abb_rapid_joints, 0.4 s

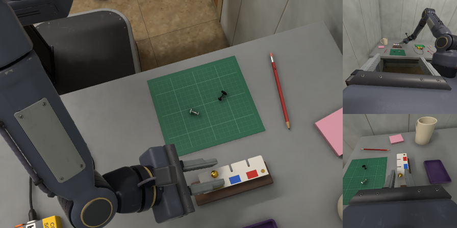R joints 70 40 -9 80 74 61 47, 370 -666 68, 84 8 -53, 10 -100 1, 26. L joints 5 25 -8 123 70 78 31, 369 48 253, 2 -100 -7, -100 -2 0, 110. Torso joints 499. Camera 312 -756 652, 1 34 -94, 98 -19 -6
T_ROB_R: MoveAbsJ [70.0,40.0,-8.9,79.7,73.9,61.5,47.5], vmax, fine, tool0;
T_ROB_R: g_MoveTo 25.8;
T_ROB_L: MoveAbsJ [4.6,25.2,-7.6,122.7,70.3,77.6,31.3], vmax, fine, tool0;
T_ROB_L: g_MoveTo 110.0;
Set_torso [498.9];

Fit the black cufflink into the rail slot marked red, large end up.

T_ROB_R: MoveAbsJ [63.7,34.4,-12.9,82.7,64.4,57.9,52.9], vmax, fine, tool0;
T_ROB_R: g_MoveTo 25.7;
T_ROB_L: MoveAbsJ [4.6,25.2,-7.6,122.6,70.3,77.6,31.3], vmax, fine, tool0;
